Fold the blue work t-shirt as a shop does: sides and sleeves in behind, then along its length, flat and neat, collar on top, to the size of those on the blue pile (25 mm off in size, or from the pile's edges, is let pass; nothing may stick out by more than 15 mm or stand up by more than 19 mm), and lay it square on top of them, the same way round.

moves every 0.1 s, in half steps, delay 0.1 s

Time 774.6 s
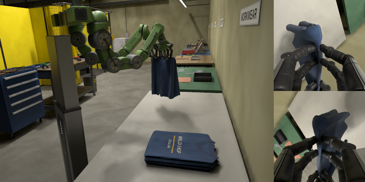C517 R559557652532587537433549444002t518491645i518509645m482510646r482492646e491553595 L539557676542587525568451555002t519506645i518488645m482492647r482509647e453551652

hold
hold
hold
hold
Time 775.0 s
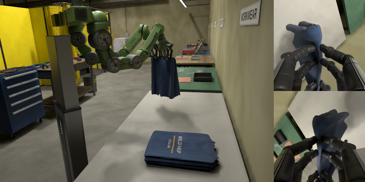C517 R559557652532587537433549444002t518491645i518509645m482510646r482492646e491553595 L539557676542587525568451555002t519506645i518488645m482492647r482509647e453551652

hold
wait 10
B499498494
B497495485
B494490473
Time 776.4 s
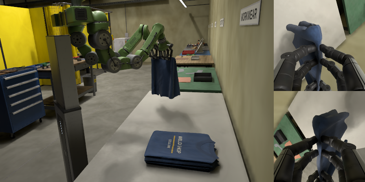C517 R559557652533587537432549445002t518491645i518509645m482510646r482492646e491553594 L540557676542587525568451555002t519506645i518488645m482492647r482509647e453551651

R498498490 B491486462
B489483452
B487480443
B485477435
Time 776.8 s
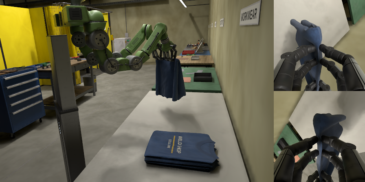C517 R564558629536587533427548452002t517491645i518509645m482510646r482492646e491553578 L548557655545587520573451548002t519506645i518488645m482492648r482509647e459551639

B483475429
B482474425
B481473421
B481472419
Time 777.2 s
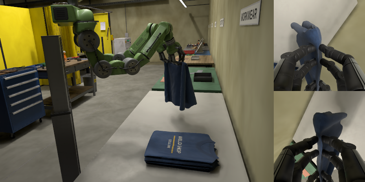C517 R568558582542587525419548468002t517491645i518509645m482510646r482492646e486553548 L557558611548587511581451532002t519506645i518488645m482492648r482509647e467551614

B481472418
B481473420
B482474424
B483475429
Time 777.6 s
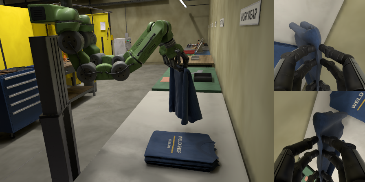C517 R561557528547587515413549488002t517491645i518509645m482510646r482492646e473553515 L557557558549587499587451512002t519506645i518488645m482492648r482509647e470551583

B485477435
B487480443
B489483451
B491486461
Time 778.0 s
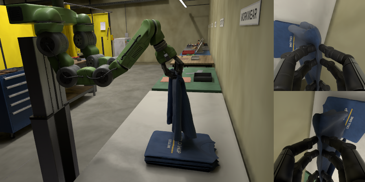C517 R545557486549587505413549505002t517491645i518509645m482510646r482492646e456553490 L547557517548587490587451495002t519506645i518487645m482492648r482509647e467551558

B494490472
B497494484
hold
hold
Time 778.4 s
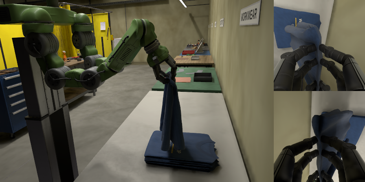C517 R535557468549587501414549513002t517491645i518509645m482510646r482492646e447553480 L540557498547587486586451487002t519505645i518487645m482492648r482509647e464551547

hold
R497496503500502500500
R494496499
hold
